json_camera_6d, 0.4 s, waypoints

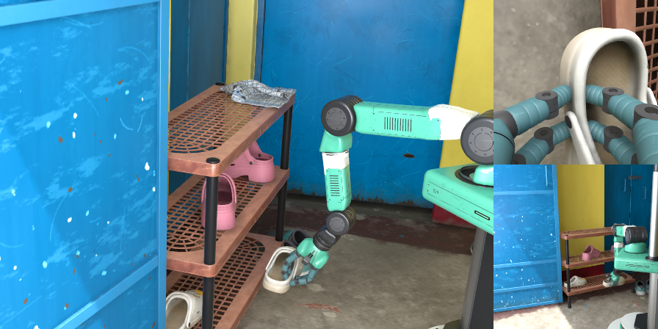R 135 338 2081, -52 72 46, -76 -64 14, 6, tips 19 -9 146, 18 12 146, -18 14 146, -18 -10 146. Camera 1231, 5 -94 -34
{"arm": {"position": [0.135, 0.338, 2.081], "rotation": [-0.395, 0.274, -0.877, -0.757, -0.638, 0.141], "gripper": 0.006, "thumb": [0.019, -0.009, 0.146], "index": [0.018, 0.012, 0.146], "middle": [-0.018, 0.014, 0.146], "ring": [-0.018, -0.010, 0.146]}}

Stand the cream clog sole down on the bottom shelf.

{"arm": {"position": [0.042, 0.334, 2.110], "rotation": [-0.389, 0.292, -0.874, -0.762, -0.635, 0.127], "gripper": 0.000, "thumb": [0.019, 0.004, 0.140], "index": [0.018, -0.006, 0.138], "middle": [-0.018, -0.003, 0.138], "ring": [-0.018, 0.004, 0.140]}}
